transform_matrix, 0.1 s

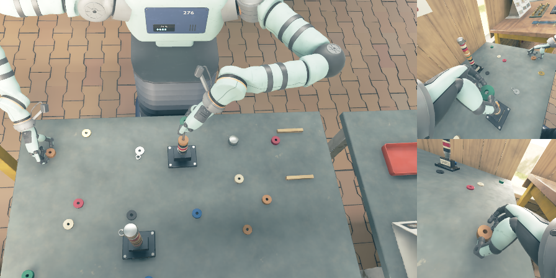R 400 -436 11, 8 47 -88, 99 -16 0, 24, tips 13 14 90, 13 65 91, 5 37 62. L 431 2 264, -35 -34 -87, -86 49 16, 16, tips 14 -19 91, 14 -58 92, 5 -37 57. Base. Camera 899 -54 1142, -42 13 -90, 9 99 10
right matrix: 0.144 0.987 0.077 0.400 0.869 -0.163 0.467 -0.436 0.473 -0.001 -0.881 0.011; gripper: 0.024; thumb: 0.013 0.014 0.090; index: 0.013 0.065 0.091; middle: 0.005 0.037 0.062
left matrix: -0.378 -0.856 -0.353 0.431 -0.801 0.494 -0.337 0.002 0.463 0.155 -0.873 0.264; gripper: 0.016; thumb: 0.014 -0.019 0.091; index: 0.014 -0.058 0.092; middle: 0.005 -0.037 0.057
base: 0.000 0.000 0.000

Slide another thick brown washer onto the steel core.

right matrix: 0.145 0.986 0.078 0.400 0.870 -0.164 0.465 -0.436 0.472 0.001 -0.882 0.009; gripper: 0.025; thumb: 0.013 0.013 0.090; index: 0.013 0.065 0.092; middle: 0.005 0.037 0.063
left matrix: -0.375 -0.854 -0.360 0.429 -0.803 0.493 -0.334 0.000 0.463 0.164 -0.871 0.260; gripper: 0.013; thumb: 0.014 -0.021 0.090; index: 0.014 -0.055 0.091
